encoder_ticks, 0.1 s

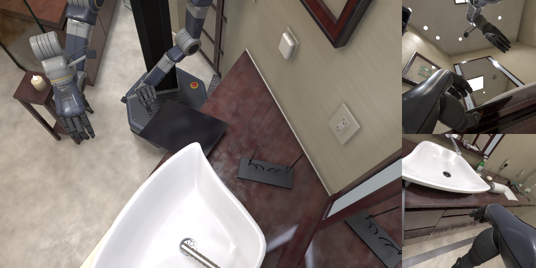R joints 29 56 -16 106 32 -115 9, 512 -255 1021, 7 9 -99, 99 7 8, 96, tips 15 -12 123, 21 106 124, 4 106 125, -13 107 122, -28 104 102. L joints -79 19 11 31 -137 -110 120, 364 -84 787, 97 20 13, 11 12 -99, 41, tips 15 -19 124, 21 -75 126, 4 -75 126, -12 -76 122, -28 -77 109. Torso joints 497. Camera 1040 -12 1873, -43 9 -90, 20 98 0
2373,2689,1867,3251,2417,734,2148,96,15,-12,123,21,106,124,4,106,125,-13,107,122,-28,104,102,1151,2263,2179,2404,490,797,3412,41,15,-19,124,21,-75,126,4,-75,126,-12,-76,122,-28,-77,109,497

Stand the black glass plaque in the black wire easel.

2373,2689,1867,3251,2417,735,2147,96,15,-12,123,21,106,124,4,106,125,-13,107,122,-28,104,102,1192,2247,2176,2432,474,830,3426,29,15,-24,124,21,-69,126,4,-69,126,-12,-71,122,-28,-72,109,497
